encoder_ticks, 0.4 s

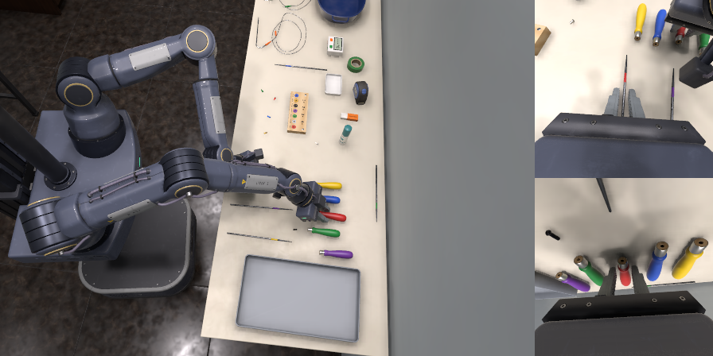R joints -19 78 -21 56 -46 24 67, 747 -104 18, 60 -16 -78, 25 97 -1, 27. L joints 13 79 44 99 45 -65 103, 578 20 16, 67 1 -74, 1 -100 0, 16. Torso joints 535. Base. Camera 518 -477 1150, 4 40 -91, 100 -4 3
1832,2939,1814,2682,1524,2320,2807,27,2196,2944,2551,3176,2560,1306,3224,16,535,0,0,2048

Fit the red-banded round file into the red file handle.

1832,2939,1814,2681,1524,2320,2806,0,2196,2946,2551,3175,2560,1307,3224,0,535,0,0,2048
